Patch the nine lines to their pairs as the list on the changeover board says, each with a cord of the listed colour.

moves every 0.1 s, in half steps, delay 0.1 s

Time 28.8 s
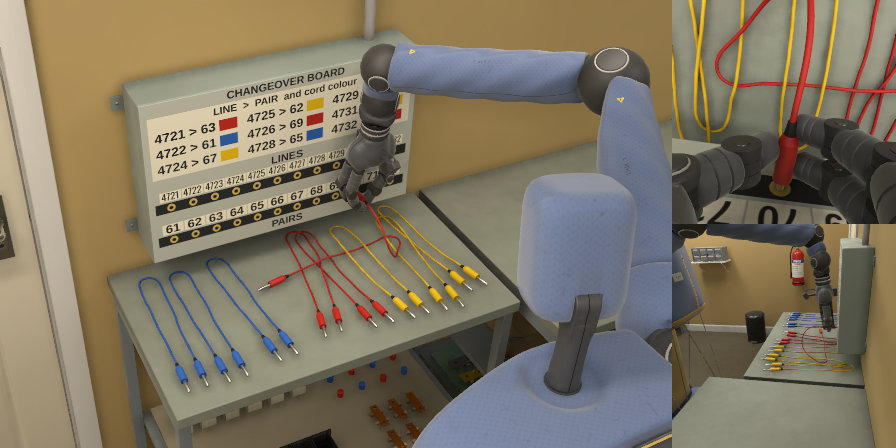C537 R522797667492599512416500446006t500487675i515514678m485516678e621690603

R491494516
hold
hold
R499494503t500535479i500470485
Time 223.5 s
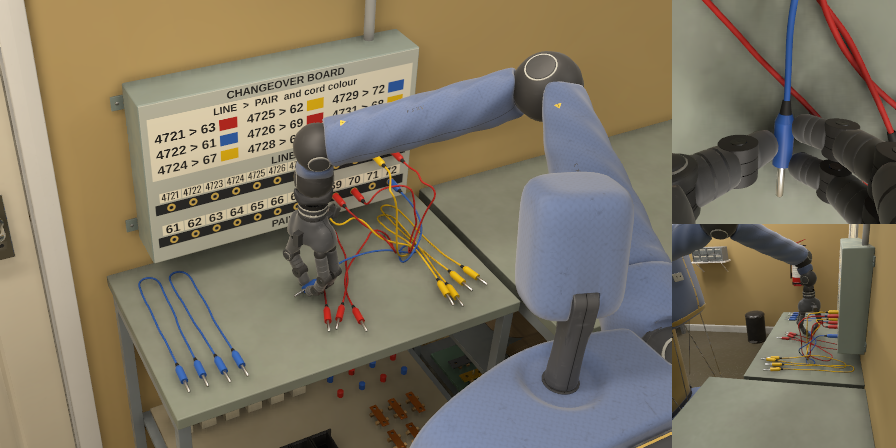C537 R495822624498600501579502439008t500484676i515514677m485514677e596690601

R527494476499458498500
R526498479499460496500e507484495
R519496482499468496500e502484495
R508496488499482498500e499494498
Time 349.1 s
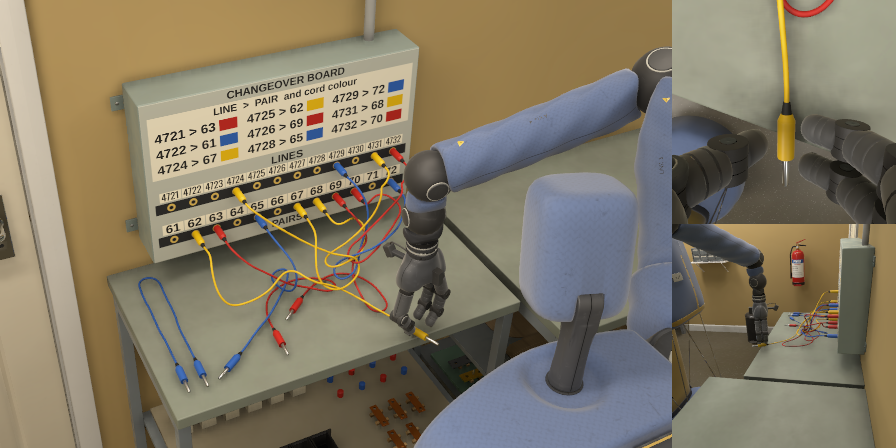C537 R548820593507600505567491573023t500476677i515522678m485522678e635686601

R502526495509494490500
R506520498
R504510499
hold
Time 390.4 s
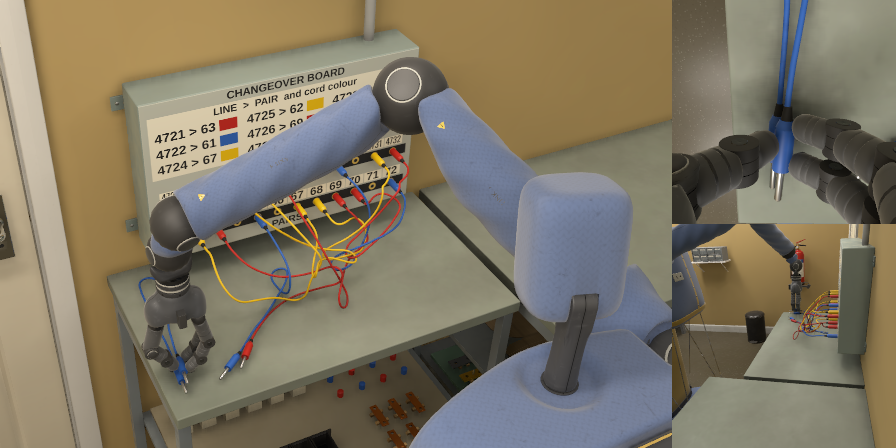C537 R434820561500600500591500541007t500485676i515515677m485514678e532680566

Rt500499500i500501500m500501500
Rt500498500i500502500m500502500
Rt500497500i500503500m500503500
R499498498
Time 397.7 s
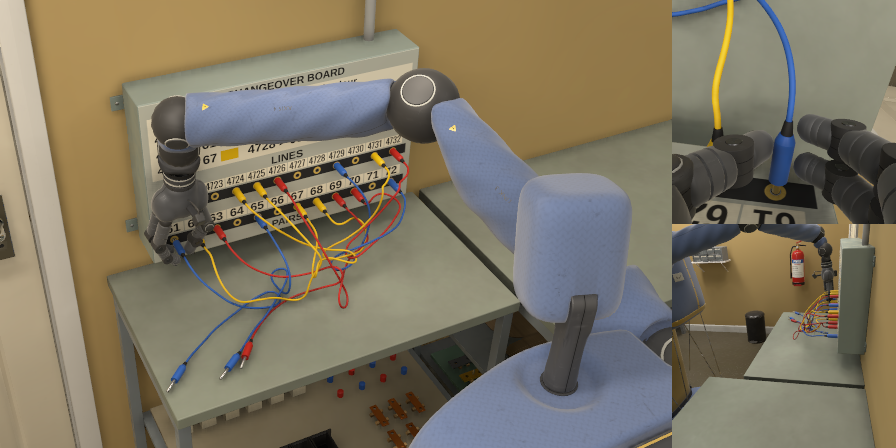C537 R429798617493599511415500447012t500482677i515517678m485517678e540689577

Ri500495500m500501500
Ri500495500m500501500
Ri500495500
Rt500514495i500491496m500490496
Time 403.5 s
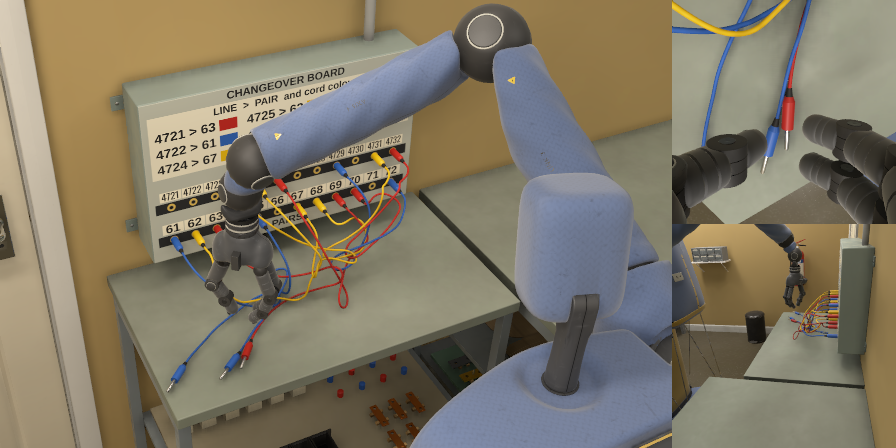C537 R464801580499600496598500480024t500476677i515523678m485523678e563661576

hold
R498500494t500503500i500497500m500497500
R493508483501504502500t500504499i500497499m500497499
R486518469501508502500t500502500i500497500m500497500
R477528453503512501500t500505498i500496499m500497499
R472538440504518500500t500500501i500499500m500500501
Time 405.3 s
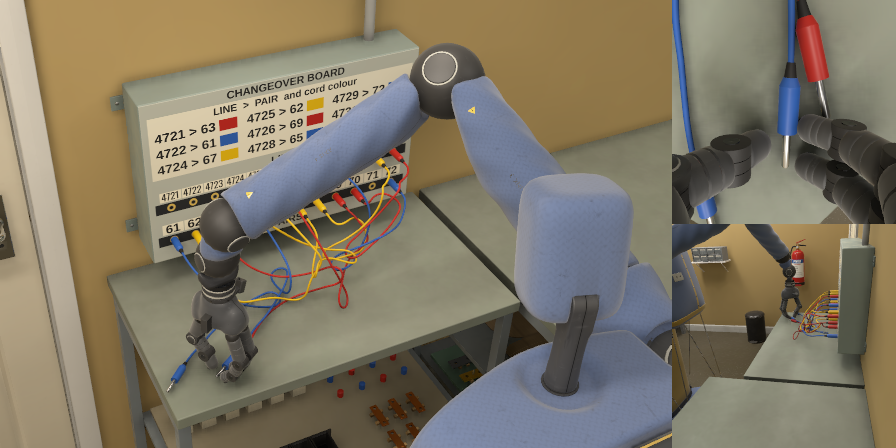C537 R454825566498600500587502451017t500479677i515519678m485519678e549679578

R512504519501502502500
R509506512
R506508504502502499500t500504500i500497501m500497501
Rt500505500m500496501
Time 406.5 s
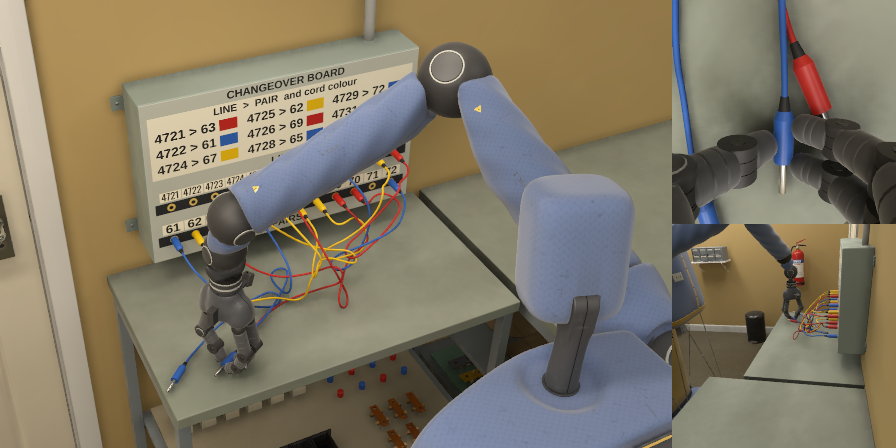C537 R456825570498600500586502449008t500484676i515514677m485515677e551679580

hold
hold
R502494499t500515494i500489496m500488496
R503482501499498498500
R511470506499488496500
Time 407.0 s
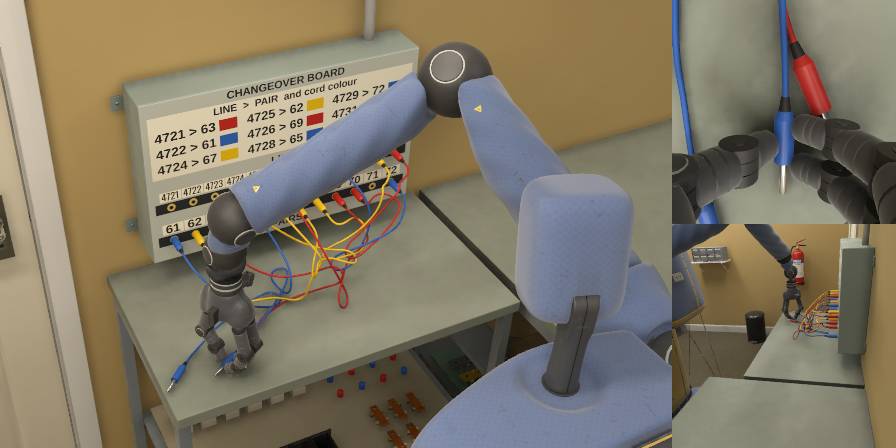C537 R456824570498600500586502449007t500485676i515514677m485515678e552678579

R523466515500476496500
R533476523503466497500e516466491
R536492526504462499500e522486506
R525504520502470499500e521512520
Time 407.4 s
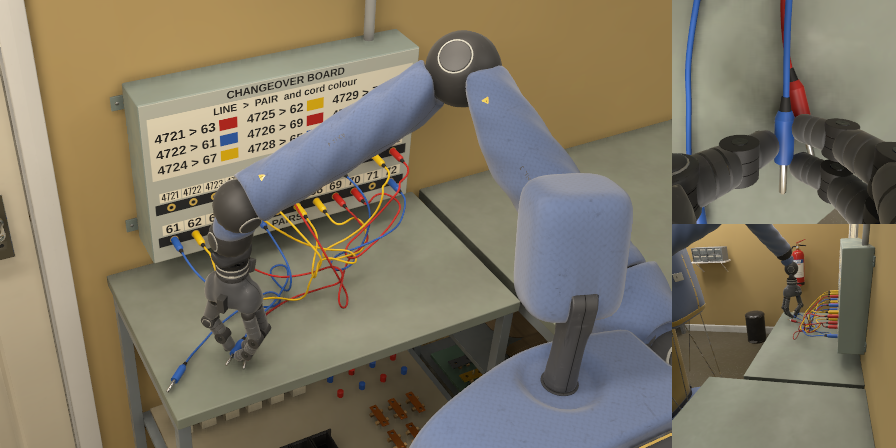C537 R462819574500600501595500468007t500485676i515514677m485515678e557672579

R515512511502482499500t500511496i500491497m500490497e510524520
R506508504t500504499i500497499m500497499
Rt500499500i500501500m500501500
Rt500498500i500502500m500502500
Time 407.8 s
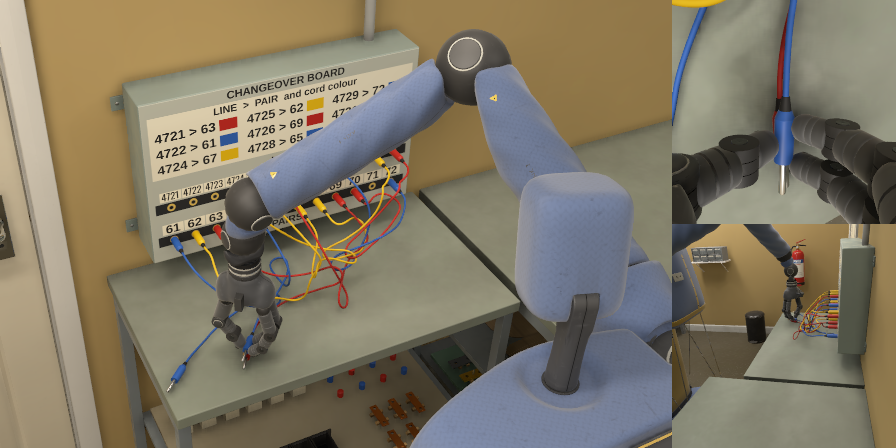C537 R465821577500600502598501479009t500484677i515515678m485515678e558674581

Rt500497500i500503500m500503500
hold
Ri500501500
hold
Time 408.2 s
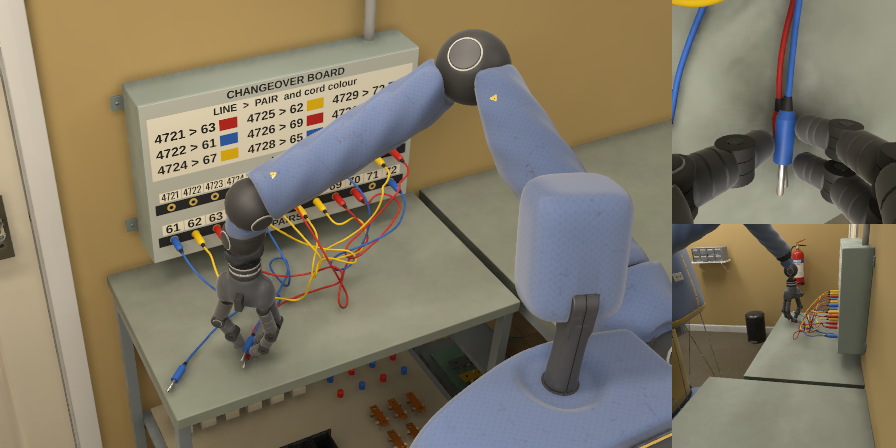C537 R465821577500600502598500479015t500481677i515518678m485518678e558674581

R499498498497498499500
R500502504487490501500
R501508513480484504500
R504506509484488504500
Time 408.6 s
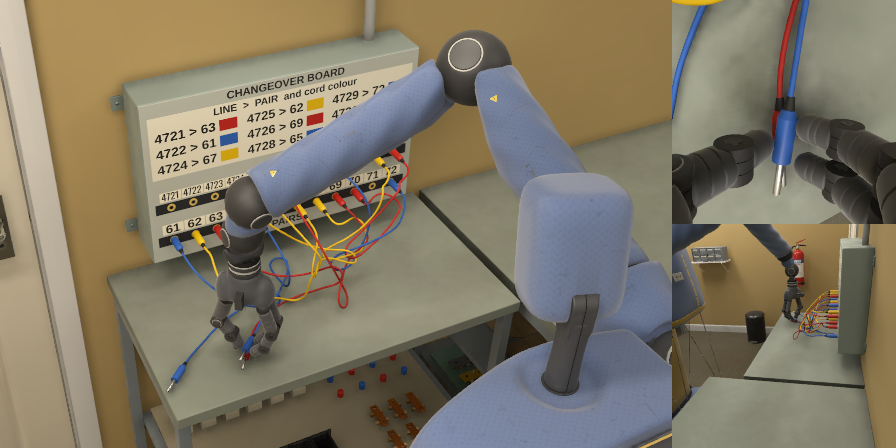C537 R465821578500600496599500484015t500481677i515518678m485519678e561677584

Rt500505500i500497500m500496500
R499496496500498500500i500496500m500495500
Rt500506500i500496500
R499498496t500504498i500498499m500498499
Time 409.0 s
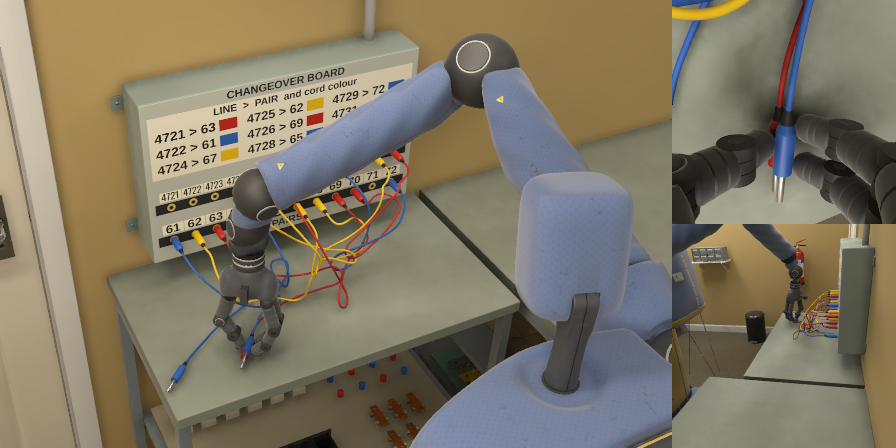C537 R465822579499600491599500488011t500483677i515517678m485517679e562677585

Rt500510495i500493497m500494497
Rt500515493i500488495m500489495
Rt500516493i500487495m500487495
Ri500486495
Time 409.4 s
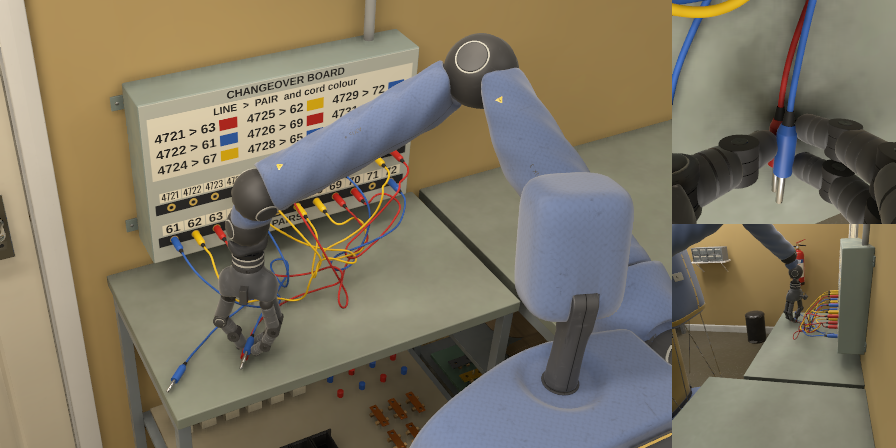C537 R466822579499600491599500488009t500485676i515516678m485516678e562678585

hold
Ri500487495
hold
hold
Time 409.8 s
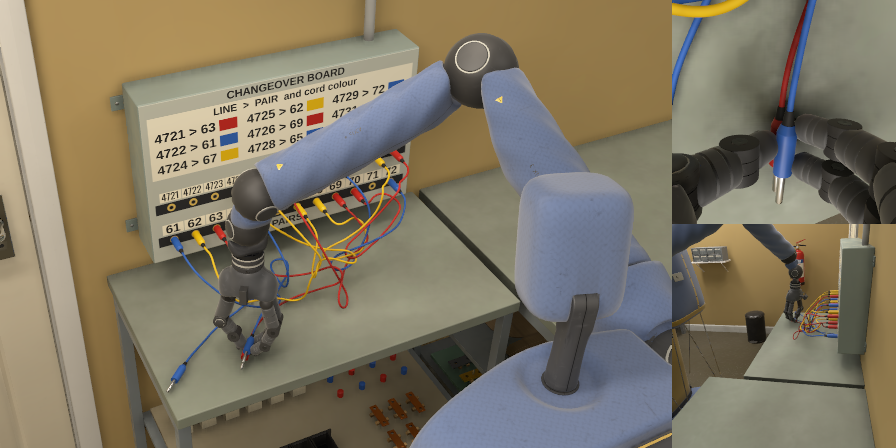C537 R465822579499600491599500488009t500485676i515516678m485516678e562678585

hold
hold
hold
R499486498502504499500t500518492i500485494m500486494
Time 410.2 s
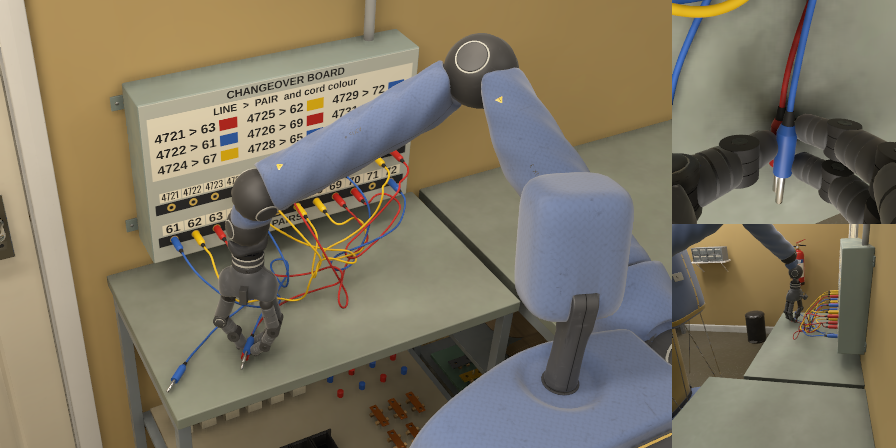C537 R465822579499600491599500488009t500485676i515516678m485516678e562678585

R501470497502508499500t500519491i500484493m500484494
R509448501502514499500t500520491i500483493
R520432507504524499500
R539422517504540499500
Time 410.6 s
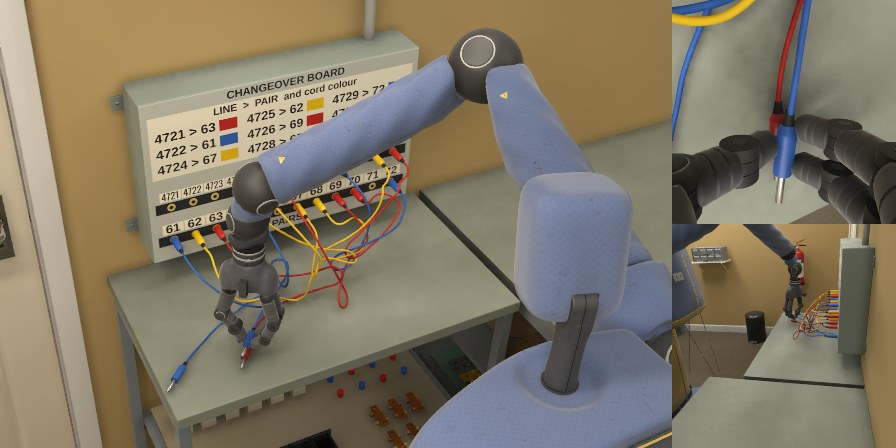C537 R467814579498600493598500479008t500485676i515516678m485516678e568672584

R555424525502552499500e577468515
R563428533500558500500e587474517
R562434538500562500500e585484518
R557440542499562498500e577490515
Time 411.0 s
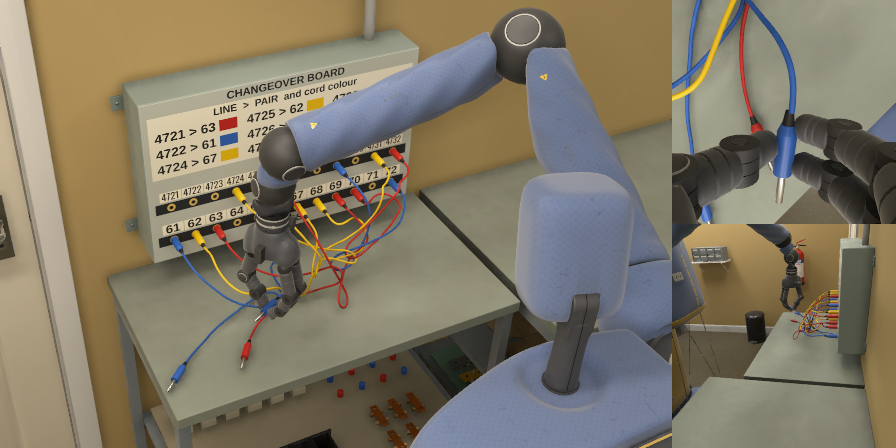C537 R480798586496600496582501442008t500485676i515516678m485516678e587665588

R552444544499562498500e567492512
R546450544499562498500e558496511
R544450545499562498500e553498509
R544450547501564497500e552498505
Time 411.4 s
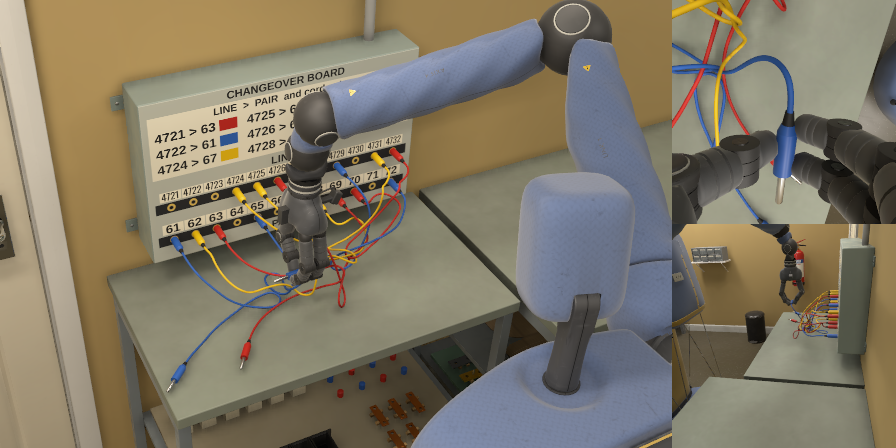C537 R491786597494600497545500411008t500485676i515516678m485516678e603663590

R543452548502562499500e547498505
R539456549500562500500e541500505
R534460553499562498500e532502505
R527468556501562497500e519508505
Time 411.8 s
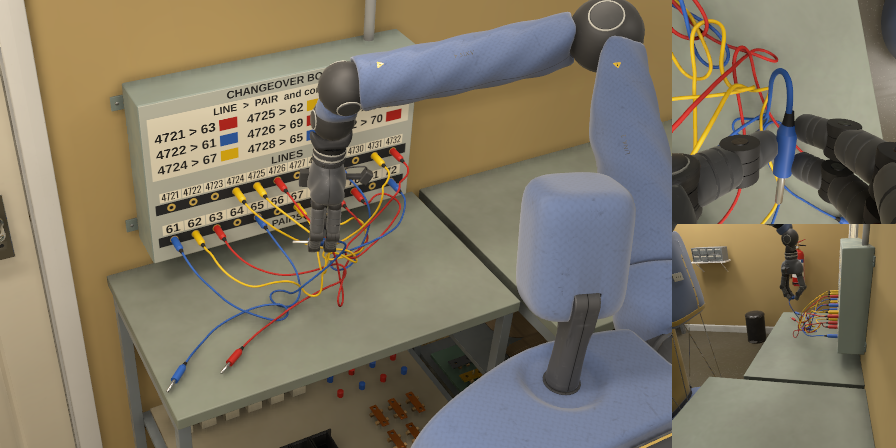C537 R501777608493600500498500400008t500485676i515516678m485516678e613663590

R522474560502562499500e513510506
R519480564502562499500e506514509
R516484567502564499500e497516510
R511488571502564499500e488516509
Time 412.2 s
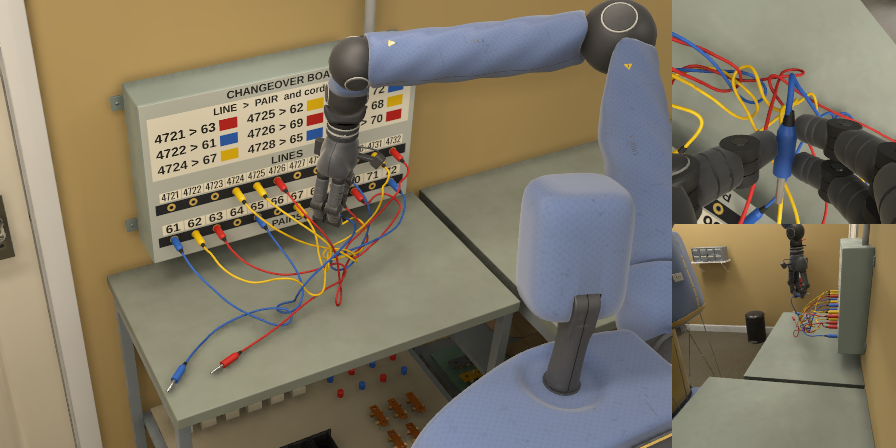C537 R506772623494600503451499413008t500485676i515516678m485516678e616665592

R506494575502560499500
R494508578502554499500
R486520579502546499500
R481522559502530499500
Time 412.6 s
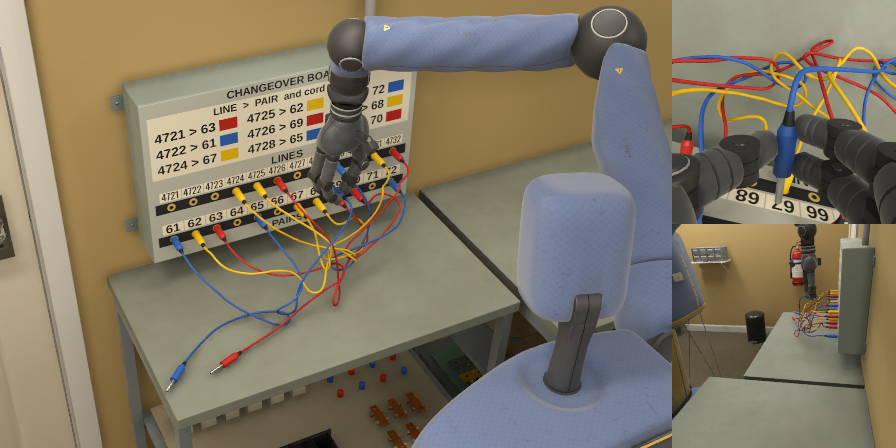C537 R507773640496600505418499443008t500485676i515516678m485516678e609671595

R484518536502516499500
R491508514
hold
hold
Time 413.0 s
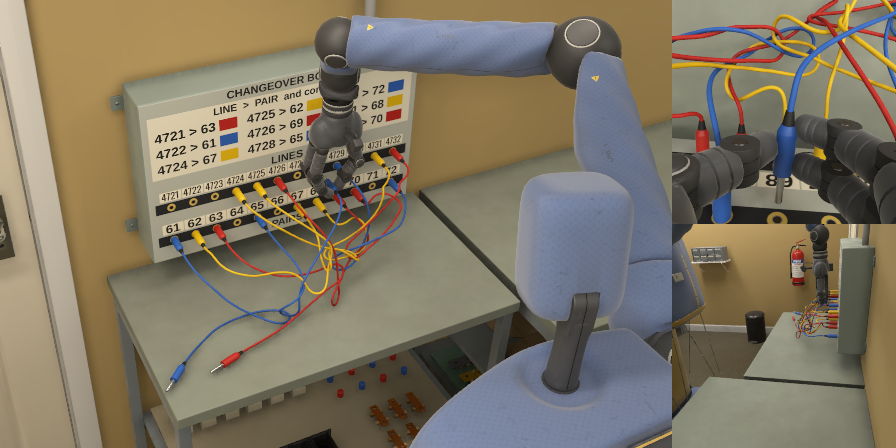C537 R504776648497600505412500452008t500485676i515516678m485516678e605673596

hold
R495498509499498498500e482504498
R490498517497496499500e467504498
R488496518
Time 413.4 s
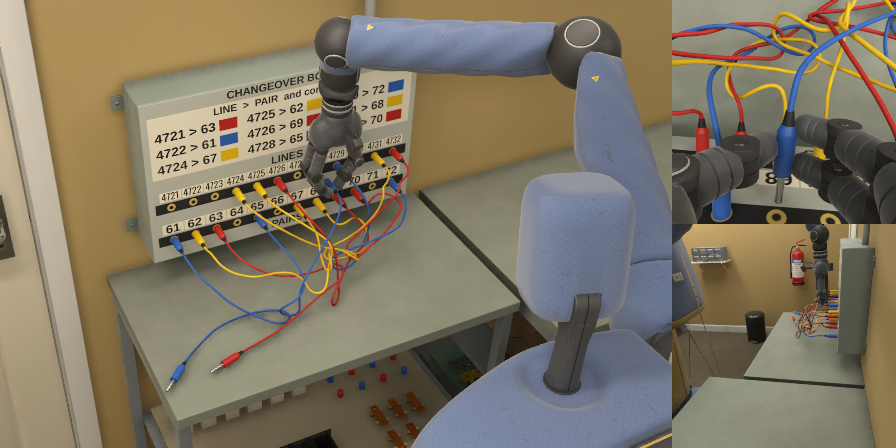C537 R504776649497600505413500451008t500485676i515516678m485516678e602673595

R491496514
R494496513
R493496514
R490496513
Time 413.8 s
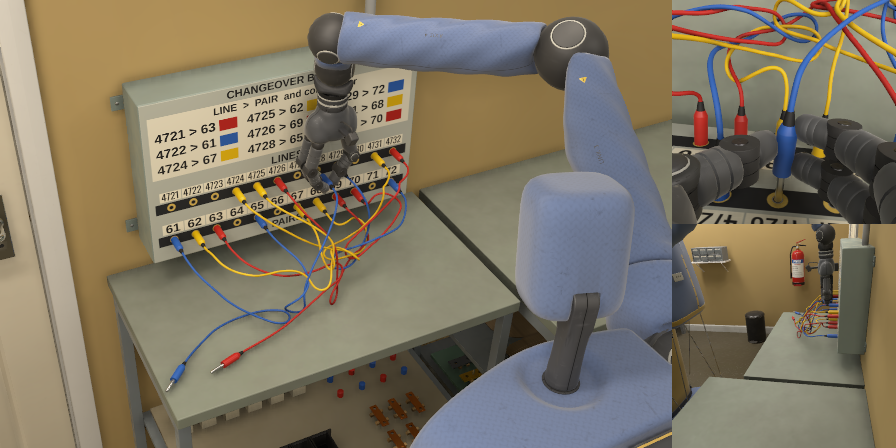C537 R502776653497600504413500450008t500485676i515516678m485516678e598674595

R491498510
R495496509
R497498503
hold
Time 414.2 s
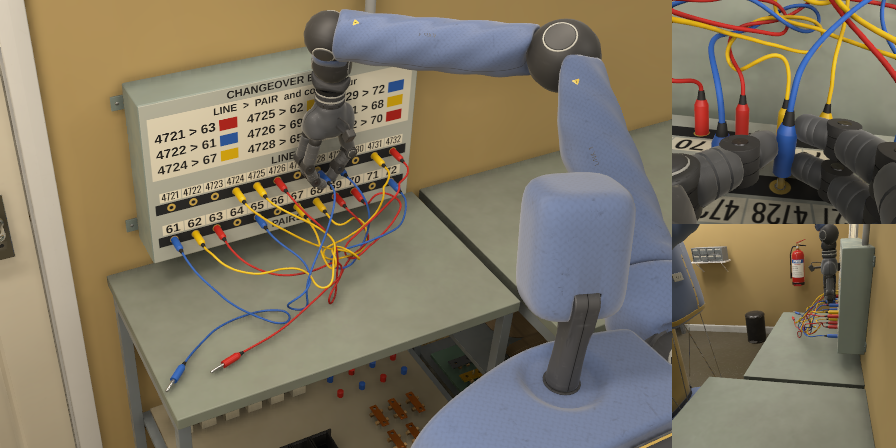C537 R501776656497600504413500450008t500485676i515516678m485516678e596675595

hold
hold
R500498496504498500500t500515494i500487495m500488495
R501500491508494503500t500505498i500495498m500496498
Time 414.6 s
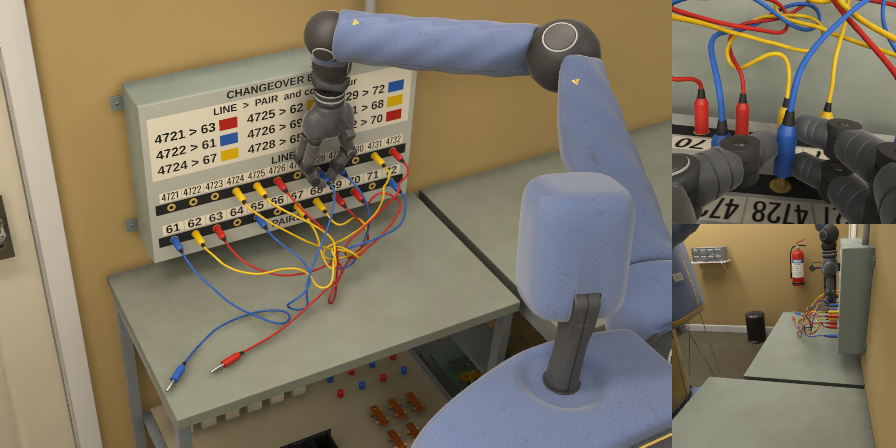C537 R501776656497600505414500450008t500485676i515516678m485516678e597674595

R502500488509494507500t500499500i500501500m500501500
R504500488509494507500t500498500i500502500m500503500
Rt500497500i500503500m500504500
R499498492
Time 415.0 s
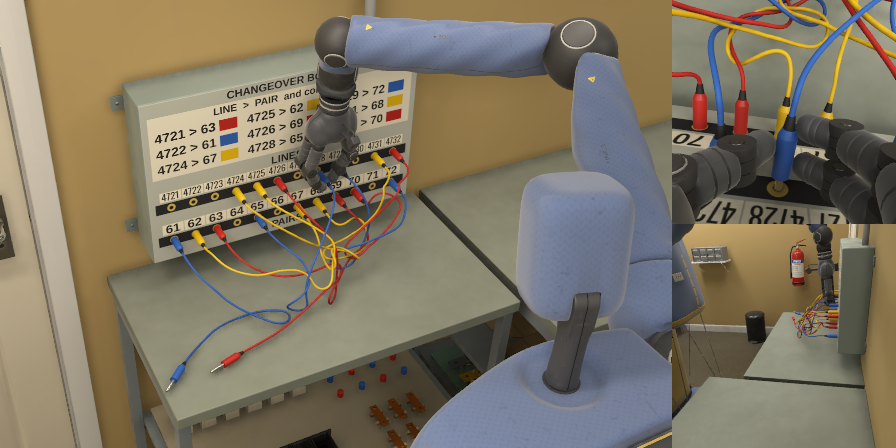C537 R501777654493599511416500446014t500482677i515518678m485518678e604674596

Ri500501500m500501500
Rt500505500i500495500m500496500
Ri500495500
Rt500501500i500495500m500496500
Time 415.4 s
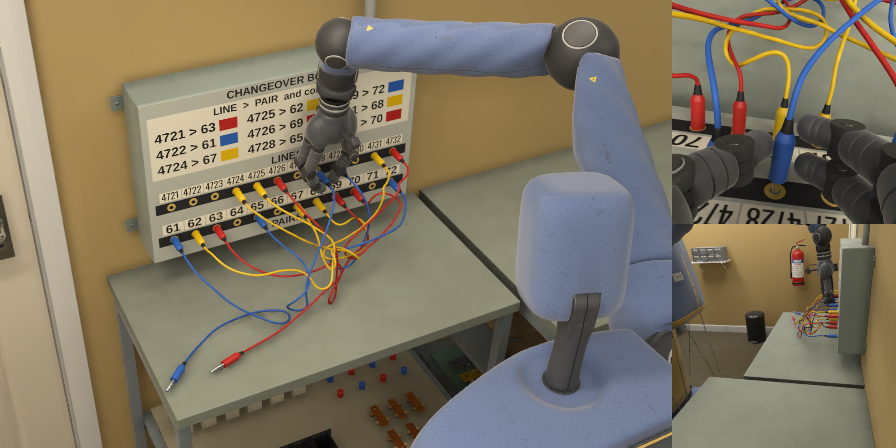C537 R501777654493599511416500446011t500483677i515516678m485517678e605674596

Ri500499500m500495500
Rt500516493i500489496m500490496
Rt500531484i500479490m500480491
Rt500541475i500471485m500472485
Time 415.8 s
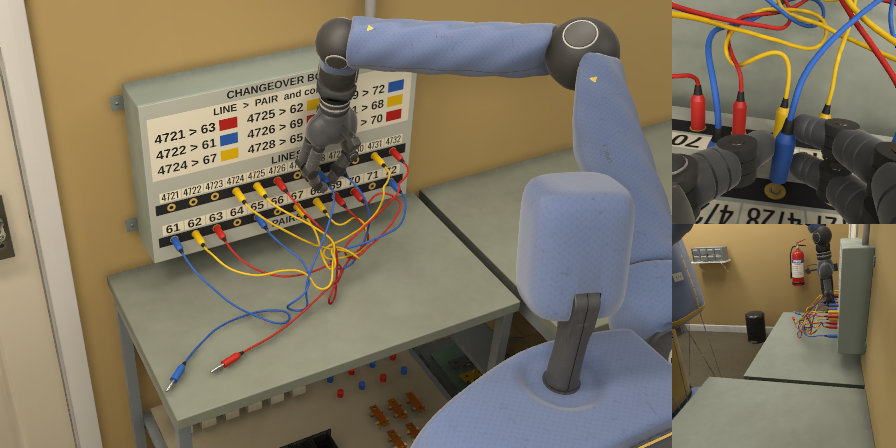C537 R501777654493599511416500446007t500485676i515514678m485515678e604674596

Rt500538476i500471485
Rm500472485
hold
R497496499t500537477
R495494504
R491494510
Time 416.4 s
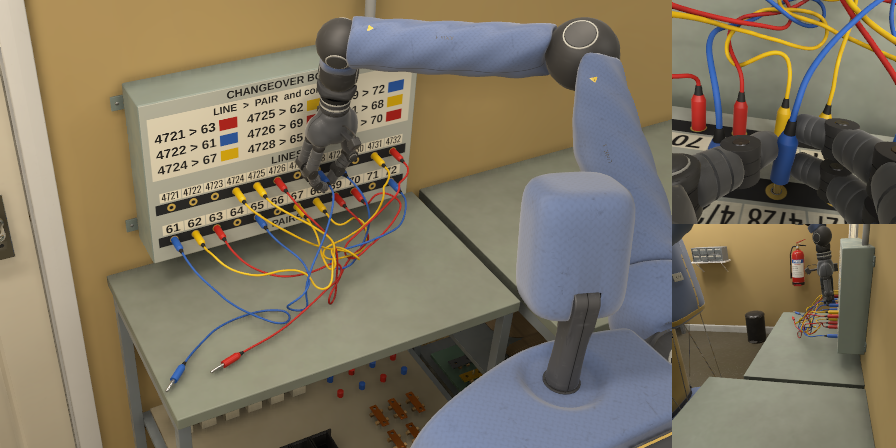C537 R501777654493599511416500446006t500486676i515514677m485515677e604674596

R489494515
R488496518
R487496520
R488496518
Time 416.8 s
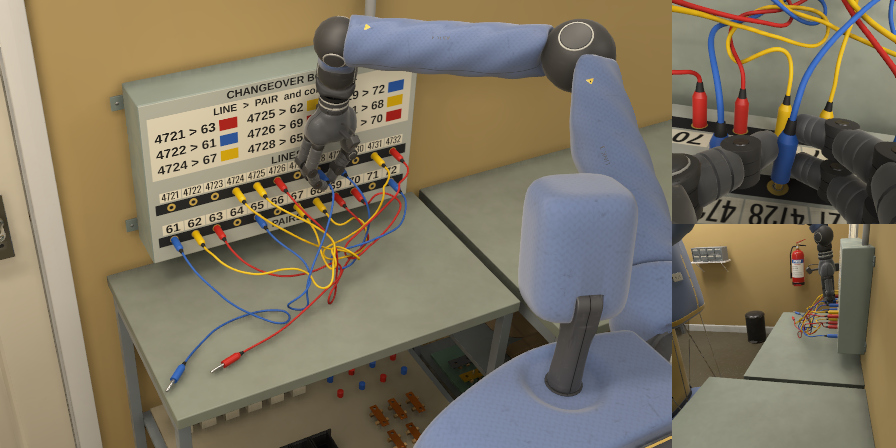C537 R500777656493599510416500446006t500486676i515514677m485515677e601675596

R492494507503500501500
hold
R493494505
hold
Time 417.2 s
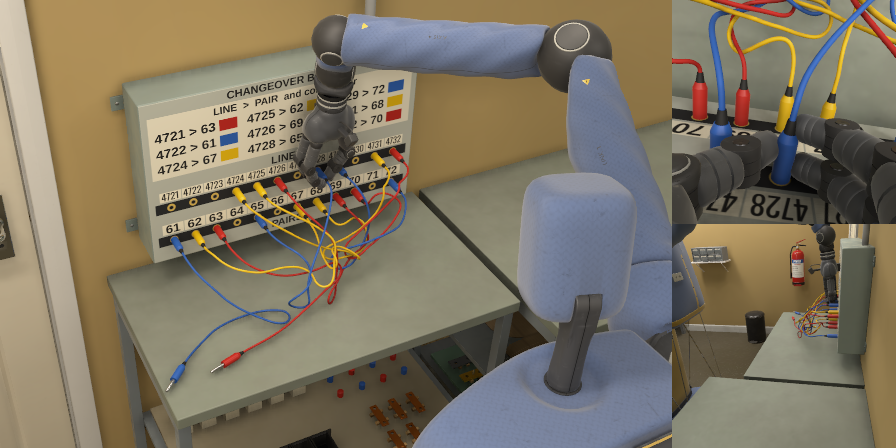C537 R500777657493599511416500446006t500486676i515514677m485515677e601675596

R493494503t500534480i500474487m500474487
R496494500t500518491i500486494m500486494
Rt500499499i500501499m500501499
R496494500t500492501i500507501m500506501
Rt500491501i500507501m500507501
R499496496t500492501i500507501
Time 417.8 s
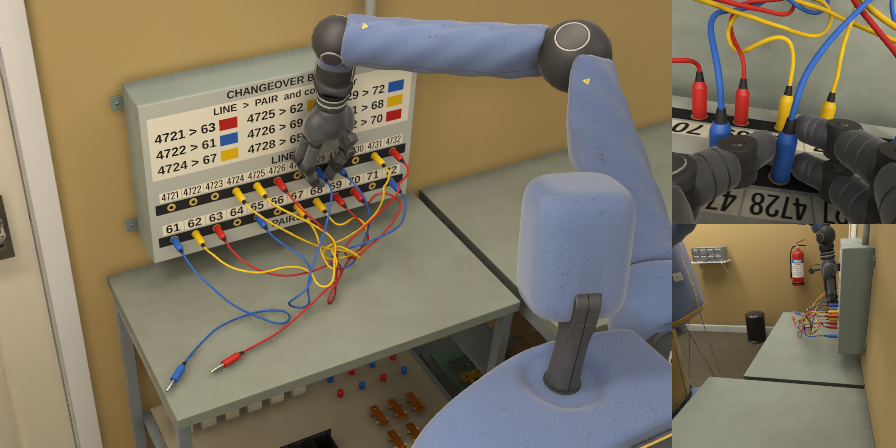C537 R499777658493599511416500446015t500481676i515518678m485518677e601675596

Rt500497500i500503500m500502500
Rt500501500i500501500
R501488493i500499500
R504474488e502490495
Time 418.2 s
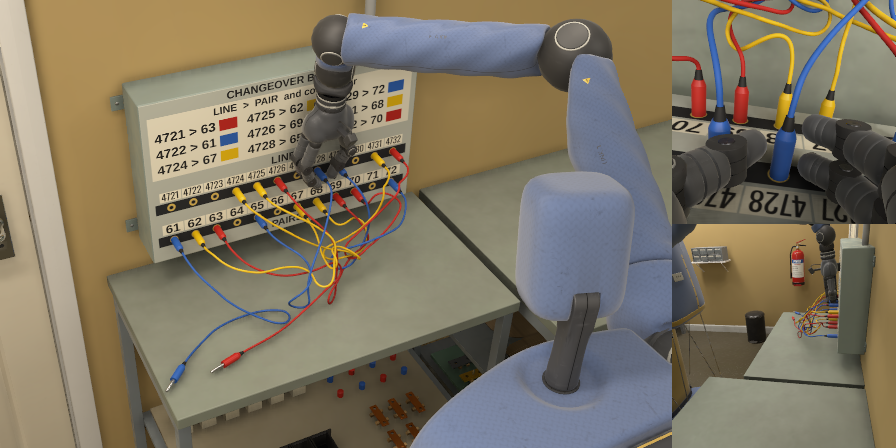C537 R499777658493599511416500446023t500477677i515522678m485521678e602674596

R513460469500494500500e518476491
R528452440497486499500e539468489
R534458413494476496500t500498500i500501500m500501500e545468489
R529472394493464494500e536472488
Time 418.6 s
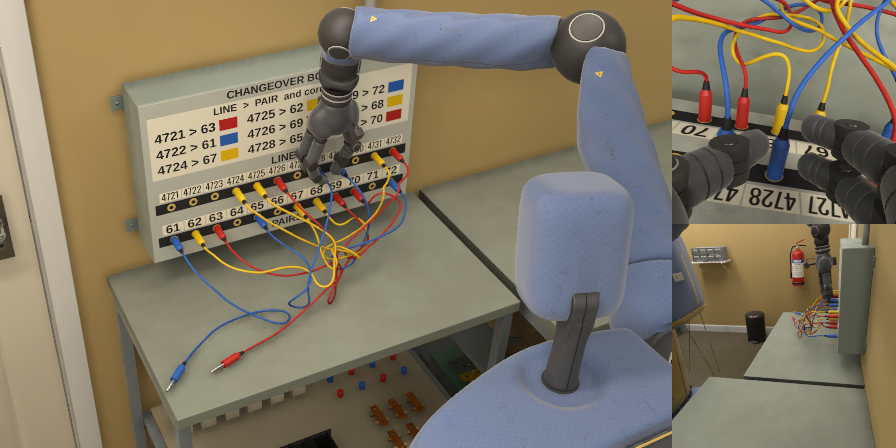C537 R504769648493599510420500440021t500478677i515521678m485521678e611667593

R503488389493450494500
R465500391495440493500
R437506396496436495500
R423510399497434497500e436486485
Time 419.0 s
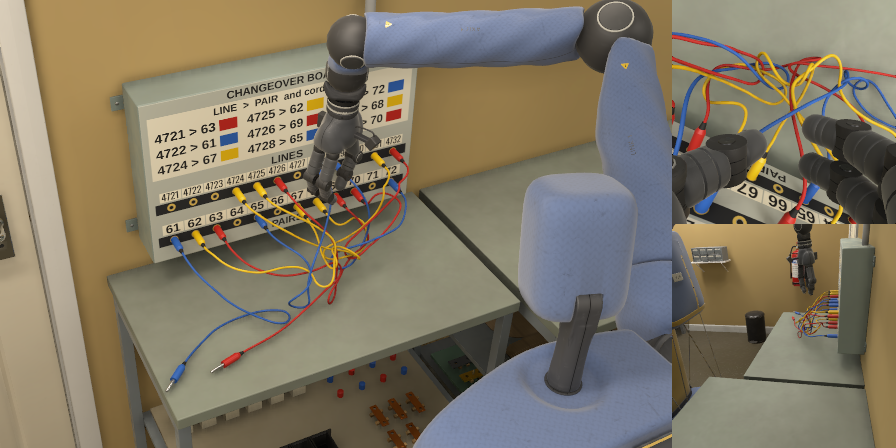C537 R501767625494600504449501414024t500476677i515522678m485522678e609662590

R423510404499436496500e432484482
R424508406499436498500e428490481
R423510404497434499500e427492479
R422508406497434499500e423492475
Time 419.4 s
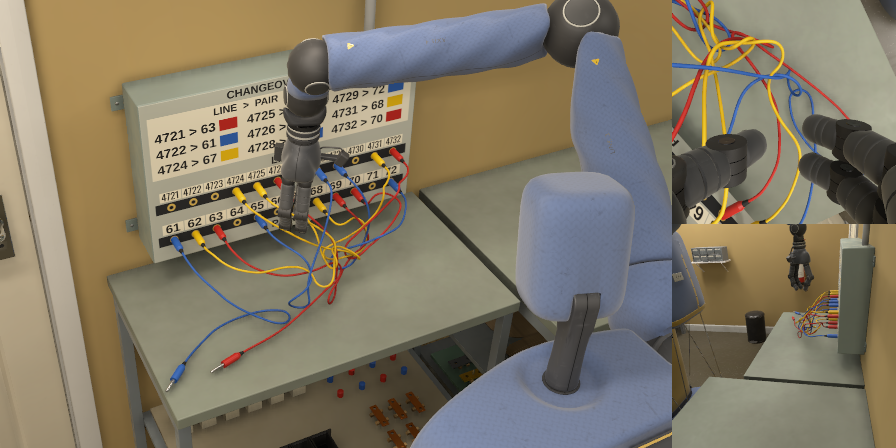C537 R484770604495600501497501400024t500476677i515522678m485522678e593658584

R423514408500436500500e421496473
R426528411500440500500e421504475
R433550419500446500500e425518485
R446576433500456500500e429536496
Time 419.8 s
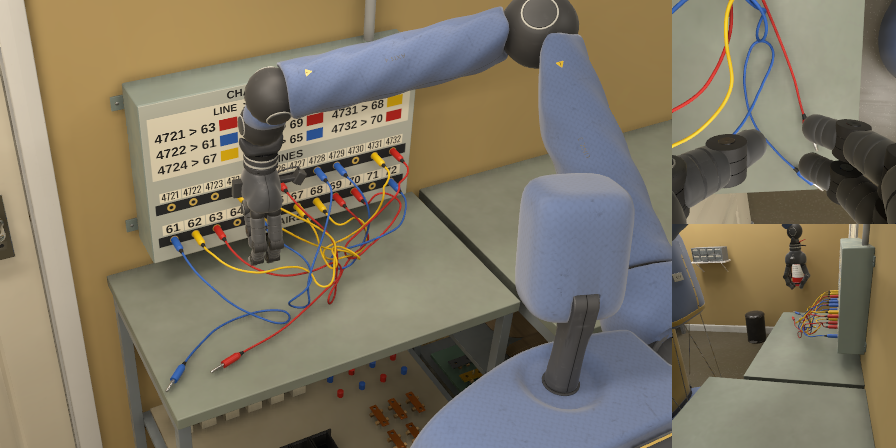C537 R466775584496600499544500410024t500476677i515522678m485522678e574657578

R461592451498468501500e442548506
R473596464499478503500e453554512
R481580475501486502500
R489554483501490502500
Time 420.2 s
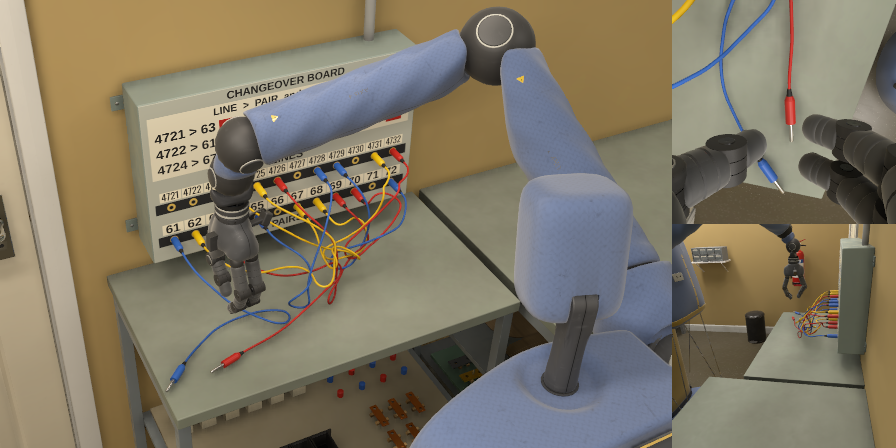C537 R458795574497600497564500423024t500476677i515522678m485522678e563667579

R493530488
hold
R499500498500500500500
hold
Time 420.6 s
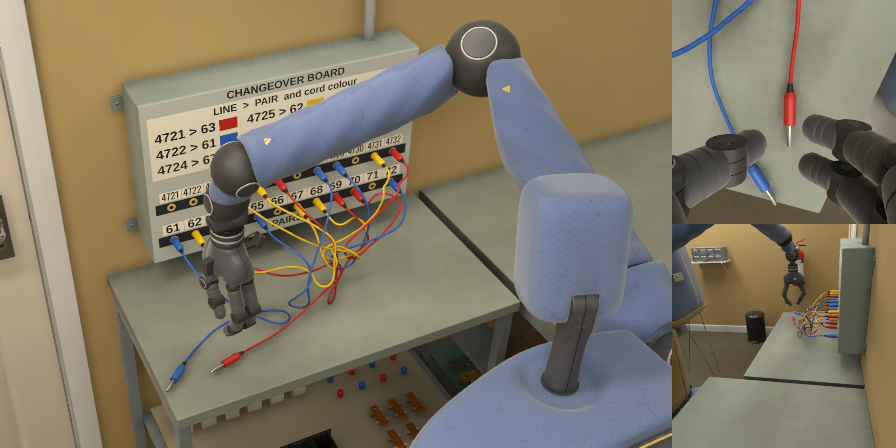C537 R457801573497600497566500425024t500476677i515522678m485522678e561670580

hold
R500510496500498500500t500502499i500498499m500499499
R501528493502498499500t500507498i500494499m500495499
R501550493504496499500t500503499i500498499m500499500
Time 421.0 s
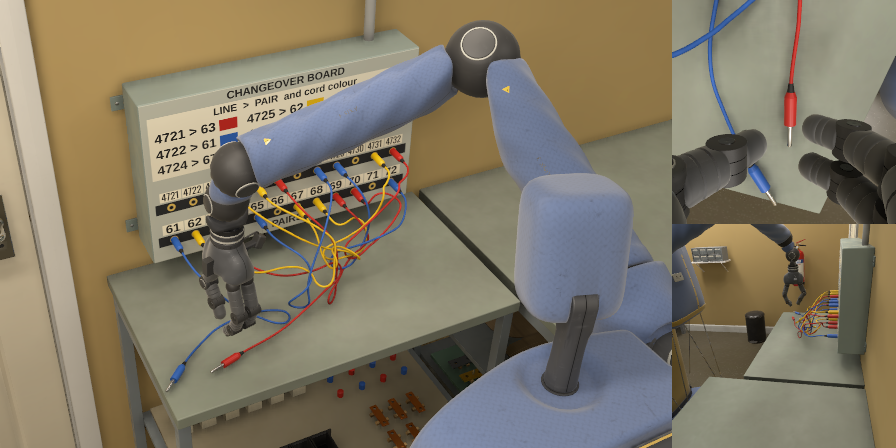C537 R457803572497600497567500426022t500477676i515522678m485522677e560671581

R501566491506494498500t500507498i500495499m500495499
R501570491t500498501i500501501m500502501e472536505
R501562491504496500500m500501501
R502546495
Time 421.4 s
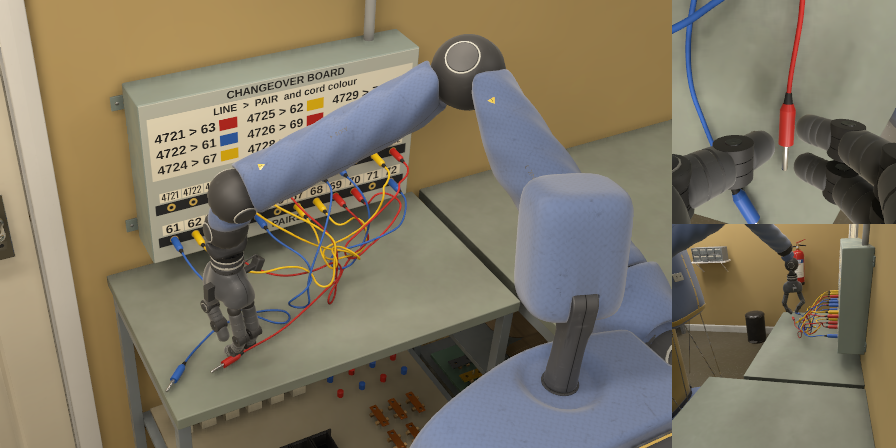C537 R457818571498600500569501428015t500481675i515518678m485519677e555678581

R500530496i500501500
R499520498
R499516498
hold
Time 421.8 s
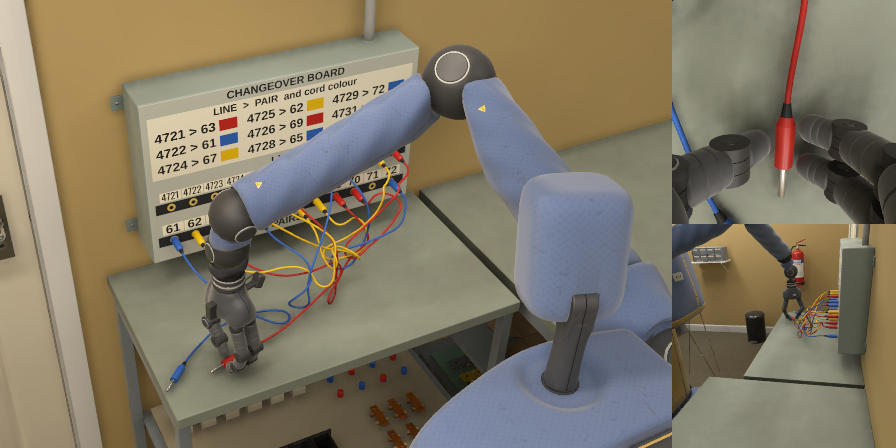C537 R457825571498600501570502429019t500479676i515519678m485520678e554682583

R499508498t500504500i500496500m500496500
hold
Rt500504501
Rt500504500i500497501m500497501
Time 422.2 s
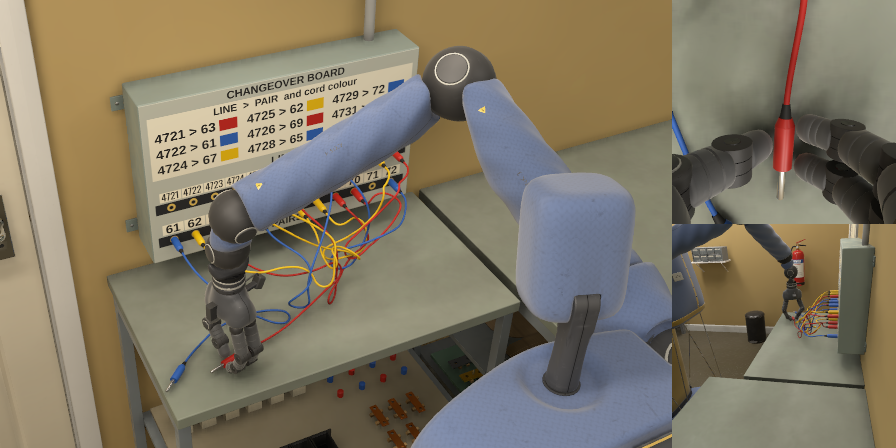C537 R457825571498600501570502429013t500481676i515516677m485517677e554682583

R500508496t500504500i500497501m500497501
Rt500500499i500501501m500496501
Rt500503499i500499500m500499500
Rt500509496i500496498m500496498
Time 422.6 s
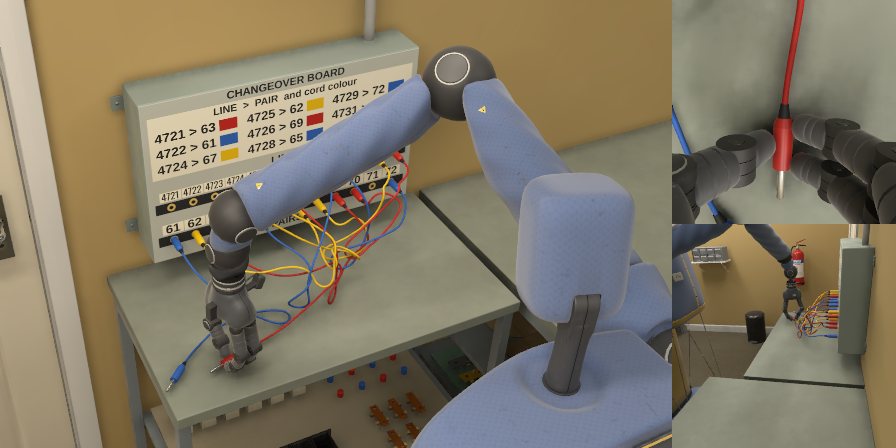C537 R457825571498600501570502429011t500482677i515515678m485515678e554682583

Rt500515495i500492497m500492497
Rt500515494i500490496m500490496
hold
hold
R499506498
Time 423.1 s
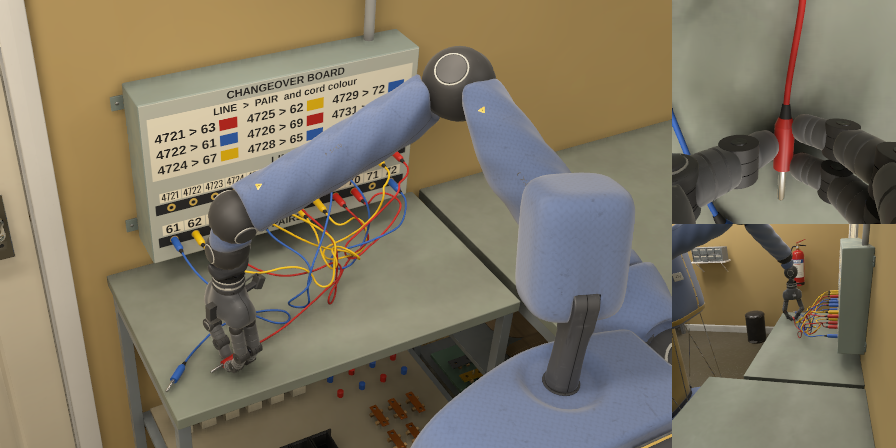C537 R457825571498600501570502429008t500485676i515515677m485515677e553682582

R499504498
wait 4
R493494494499500498500
R484484491
R471476488499496498500
R464474484502492499500
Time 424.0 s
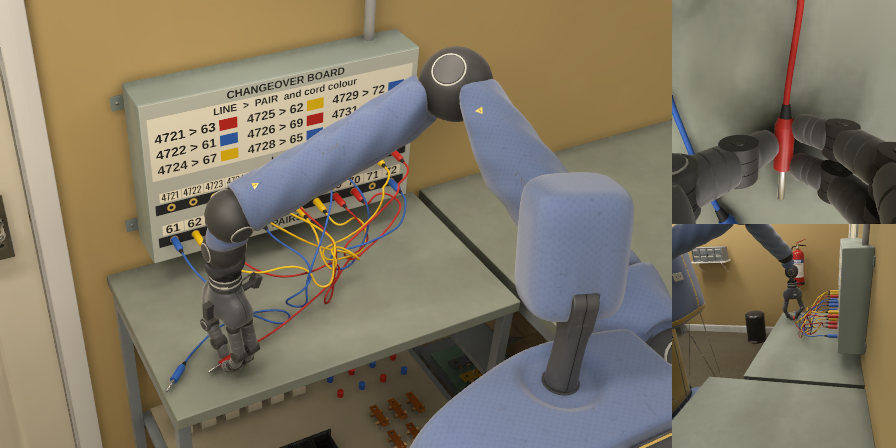C537 R455823570499600500570501429008t500485676i515515677m485515677e551681580

R458478482502490499500
R456486481502490499500e457498468
R454492482502490499500
R453494480502490499500
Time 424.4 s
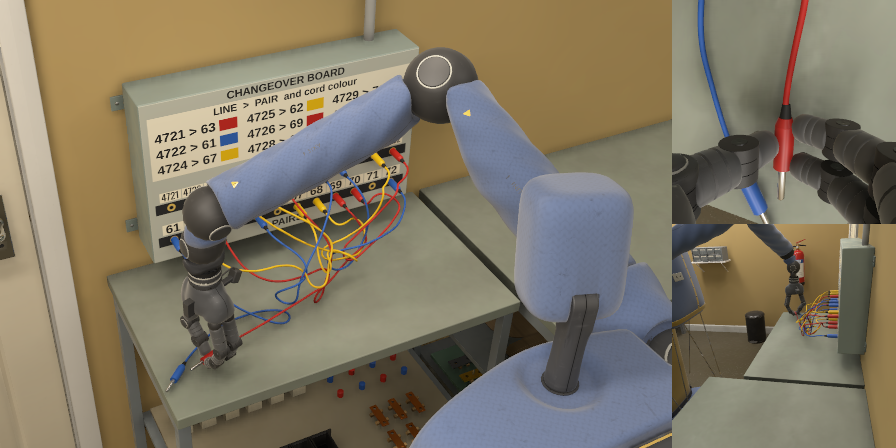C537 R446820567500600501576501434008t500485676i515515677m485515677e542680574

R453496480502490499500
R453498480502488499500
R453500480502488499500
R458498482500488500500
